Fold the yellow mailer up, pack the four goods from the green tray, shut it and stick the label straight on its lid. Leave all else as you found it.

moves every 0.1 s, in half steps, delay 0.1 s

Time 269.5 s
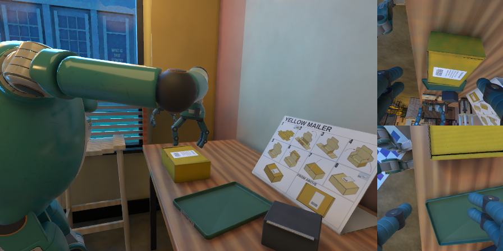C511 R496551435488599496593512533076t500453645i512546646m488545646e488502366 L466548524526576440590502543100t500559646i512442647m488442647e376505555

R498504500 L500506500
hold
hold
hold
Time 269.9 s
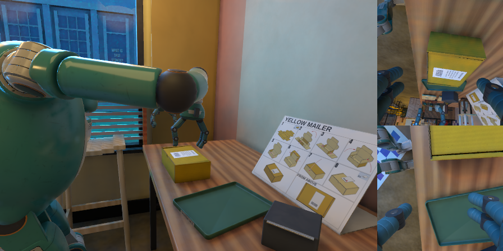C511 R495551435488599496593512533076t500453645i512546646m488545646e488502366 L466549524526576440590502543100t500559646i512442647m488442647e376505555

hold
hold
hold
hold
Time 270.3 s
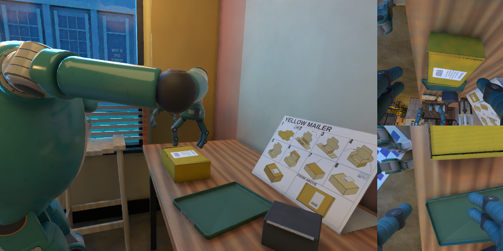C511 R495551435488599495593512533076t500453645i512546646m488545646e488502366 L466549524526576440590502543100t500559646i512442647m488442647e376505555

hold
hold
